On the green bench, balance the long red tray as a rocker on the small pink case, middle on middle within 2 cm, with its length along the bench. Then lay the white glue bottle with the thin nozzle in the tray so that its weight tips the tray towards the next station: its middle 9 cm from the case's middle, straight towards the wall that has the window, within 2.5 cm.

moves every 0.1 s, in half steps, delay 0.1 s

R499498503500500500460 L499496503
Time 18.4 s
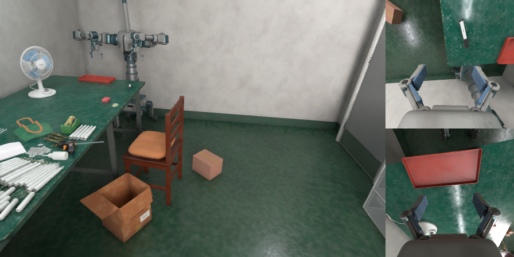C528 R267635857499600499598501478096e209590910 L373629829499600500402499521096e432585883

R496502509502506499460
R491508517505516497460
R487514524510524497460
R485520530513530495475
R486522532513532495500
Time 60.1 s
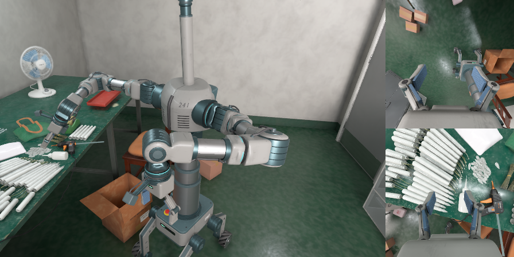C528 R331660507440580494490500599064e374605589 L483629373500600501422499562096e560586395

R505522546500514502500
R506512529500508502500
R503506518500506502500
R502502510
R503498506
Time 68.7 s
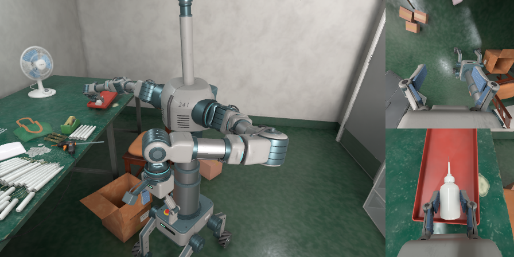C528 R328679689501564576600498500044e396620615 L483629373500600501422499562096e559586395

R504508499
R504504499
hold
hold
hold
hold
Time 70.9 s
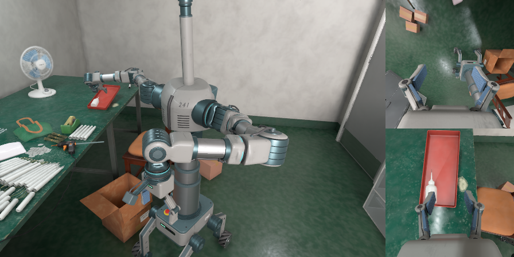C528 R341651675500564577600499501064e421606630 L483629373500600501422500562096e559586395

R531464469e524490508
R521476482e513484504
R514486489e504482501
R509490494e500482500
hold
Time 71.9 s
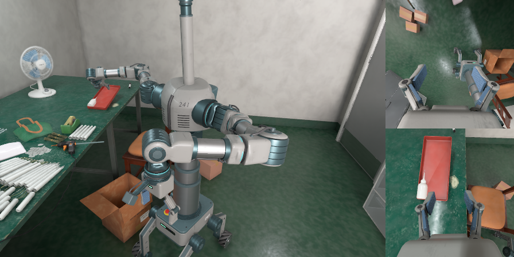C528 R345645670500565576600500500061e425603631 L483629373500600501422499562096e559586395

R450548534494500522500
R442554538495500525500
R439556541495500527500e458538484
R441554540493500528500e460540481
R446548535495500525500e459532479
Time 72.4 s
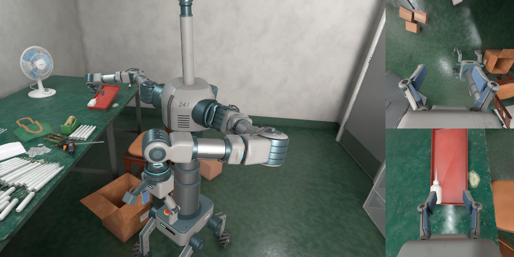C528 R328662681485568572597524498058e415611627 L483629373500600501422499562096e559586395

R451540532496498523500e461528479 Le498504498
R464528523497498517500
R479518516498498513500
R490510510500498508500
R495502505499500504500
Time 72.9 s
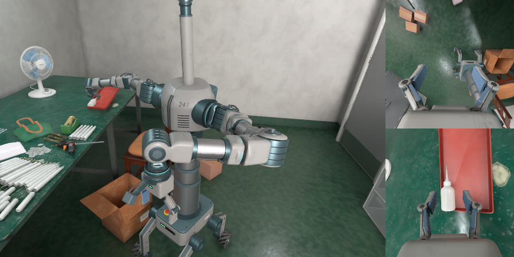C528 R321669686477567571594534498058e408616623 L483629373500600501422500562096e559586395

R498498500
hold
hold
hold
R494516503500500502500
R487534507
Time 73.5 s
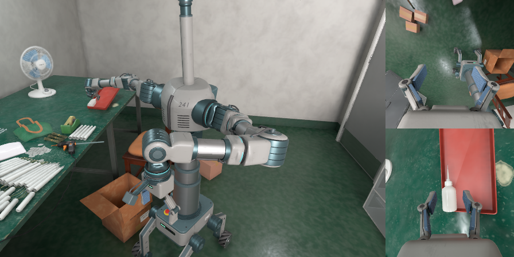C528 R320670686477567571594535498058e406616622 L483629373500600501422499562096e559586395

R485536507
R487528507
R491524508500500502500
R495518507
R499510504
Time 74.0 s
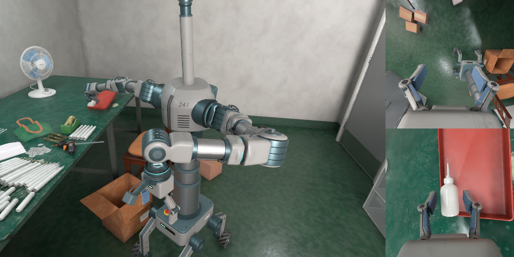C528 R316679688476566571593535498058e397621615 L483629373500600501422500562096e559586395

R498502502
hold
R504496499
hold
hold
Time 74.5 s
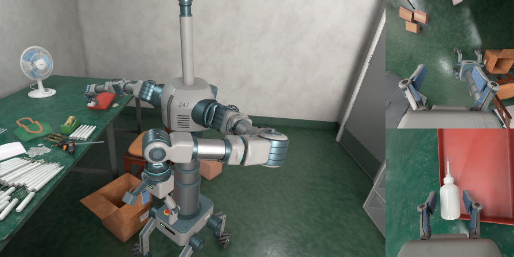C528 R315681689476567571593535498058e396621613 L483629373500600501422500562096e559586395

hold
R504496499500500500472
hold
hold
hold
hold
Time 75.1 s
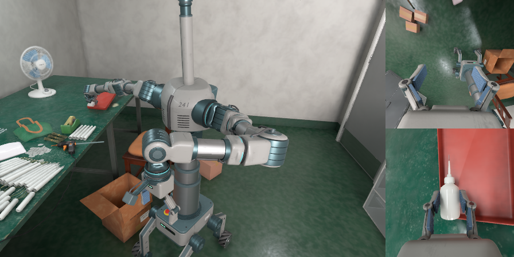C528 R315681689476567571594535498042e395622613 L483629373500600501422500562096e559586395

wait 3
R504482499
R504468499
R506462499
R506462499
R504464501
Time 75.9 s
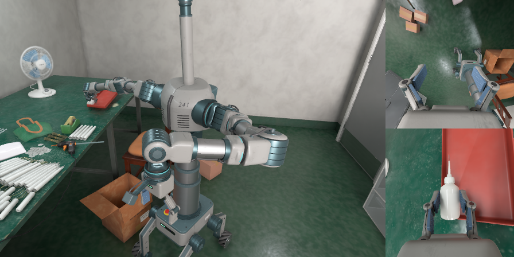C528 R315674689476567571593535498042e398618616 L483629373500600501422500562096e559586395

R506466501
R516472499
R530478498502498500500e538498529
R543488500
R549496501500500500500
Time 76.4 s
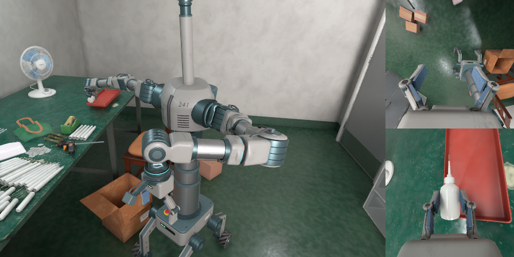C528 R319668689476566571594535499042e407616623 L483628373500600501422500562096e559586395

R543500500
R532498498
R522498500
R513498502
R506498501
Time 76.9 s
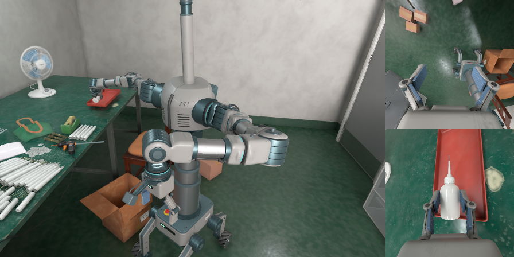C528 R327669689476566571594535499042e415615627 L483629373500600501422499562096e559586395

R504496499
hold
hold
R503510504500498500500
R504526507500496500500
R503526505
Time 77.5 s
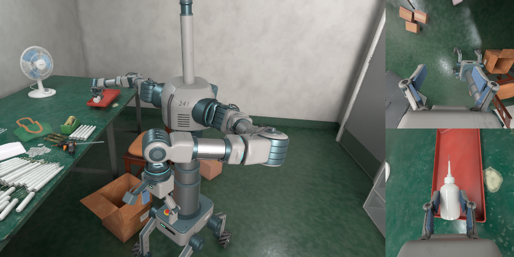C528 R328672689476566571594535500042e415616627 L483629373500600501422499562096e559586395

R502520502
R504514499
R504514499
R504516499
R502516500
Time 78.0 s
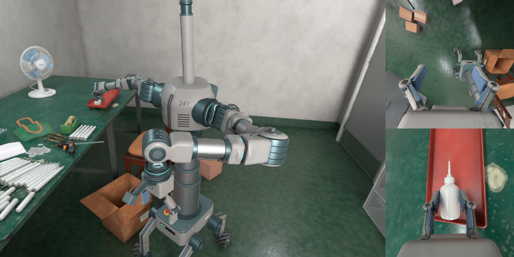C528 R328678690475566571594535500042e414618626 L483629373500600501422499562096e559586395

R502512502
R502506500
hold
hold
hold
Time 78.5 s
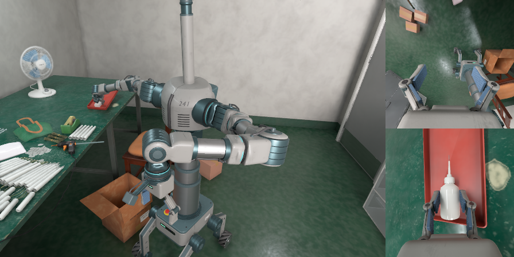C528 R328680689475566570594535500042e413619625 L483629373500600501422499562096e559586395

R502498502500500500516
hold
hold
hold
hold
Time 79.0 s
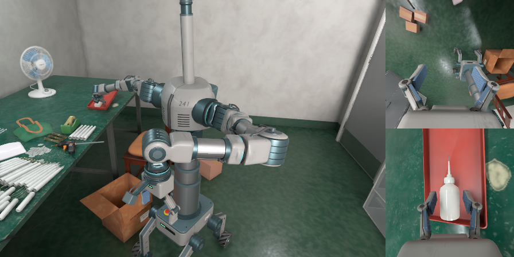C528 R328680690475566571594535500058e413619625 L483629373500600501422500562096e559586395

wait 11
R513474493
R520452488
R525440483e541478521
R524440479e536484517
R529434472
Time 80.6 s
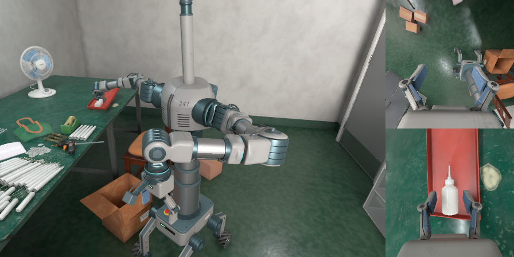C528 R332671687475566571594535500058e421615630 L483629373500600501422500562096e559586395

R534426465
R539424458500500498500
R537420452
R534428457
R530440466
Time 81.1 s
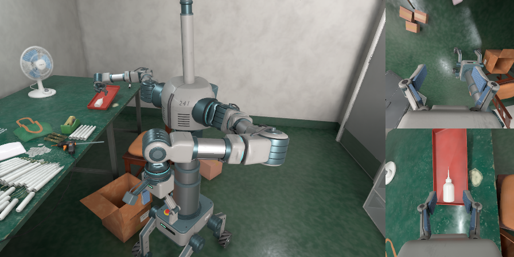C528 R340652676475566571594535501058e434606634 L483629373500600501422500562096e559585395

R524456475
R515470485
R509480492
R507488495
Re502506500
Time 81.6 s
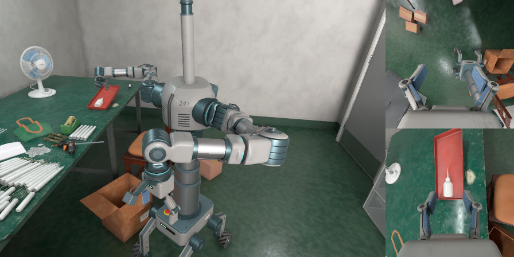C528 R344643671475566571594535500058e437603635 L483629373500600501422500562096e559585395

hold
hold
hold
hold
hold
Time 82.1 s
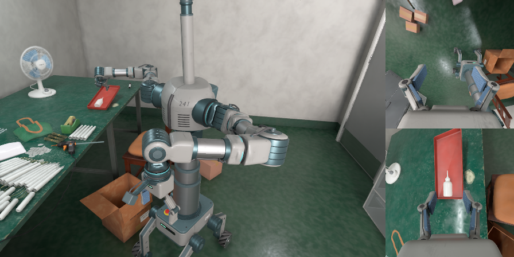C528 R345643671475566571594535500059e437604635 L483629373500600501422500562096e559586395

hold
hold
hold
hold
hold
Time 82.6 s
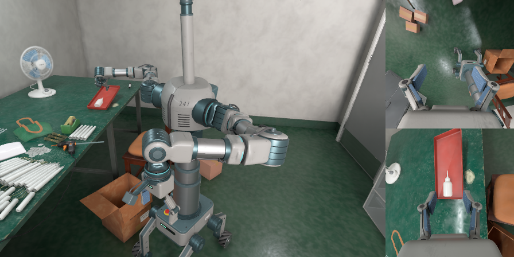C528 R345643671475566571594535500059e437604635 L483629373500600501422500562096e559586395

hold
hold
hold
hold
hold
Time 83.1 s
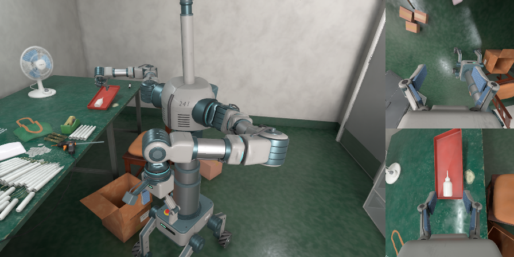C528 R345643671475566571594535500059e437604635 L483629373500600501422500562096e559586395

done
